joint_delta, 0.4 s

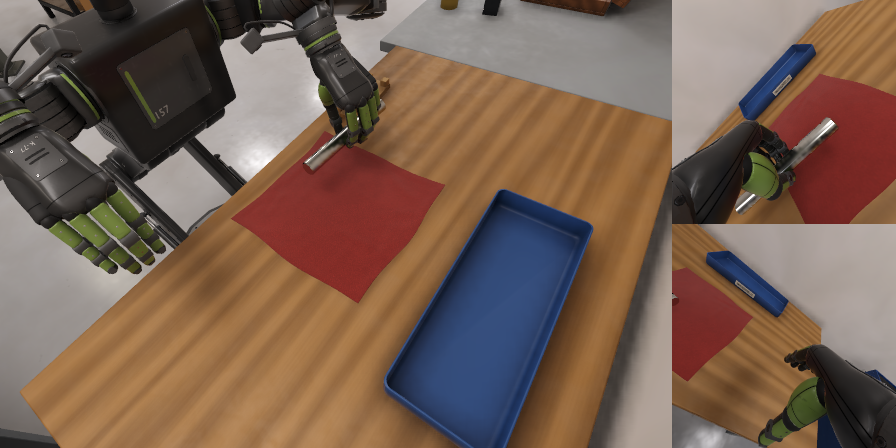R joints 106 65 -62 119 -94 102 -129, 412 -274 1032, 1 0 -100, 100 0 1, 96, tips 15 -12 123, 21 106 124, 4 106 125, -13 107 122, -28 104 102. L joints 94 33 -67 110 68 -95 59, 483 78 955, -1 0 -100, -98 21 1, 17, tips 14 -31 124, 21 -65 126, 4 -62 125, -13 -60 122, -28 -59 109. Torso joints 255. Base. Camera 802 -306 1376, -41 42 -81, 79 61 -8

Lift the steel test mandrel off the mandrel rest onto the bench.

R502499501498501502499500 L509429476471476486557485t500462481i499524491m501513494r501508497l500500500 T498 B500500500
